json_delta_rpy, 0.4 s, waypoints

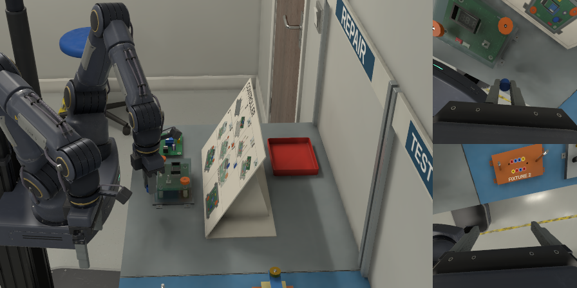R 251 -498 1065, 0 0 -100, 0 -100 0, 110. L 313 -131 944, 0 0 -100, 54 -84 0, 21. Base. Camera 596 -1494 2002, -6 83 -55, 100 7 0

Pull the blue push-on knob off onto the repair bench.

{"right": {"position": {"x": 0.3, "y": 0.2, "z": 0.0}, "rotation": {"roll": 0.1, "pitch": 0.1, "yaw": 0.0}}, "left": {"position": {"x": -10.9, "y": -21.2, "z": -42.2}, "rotation": {"roll": 0.0, "pitch": -0.4, "yaw": 0.0}, "grip": 0.09}, "base": {"forward": 0.2, "left": -0.2, "turn_left": 0.0}}
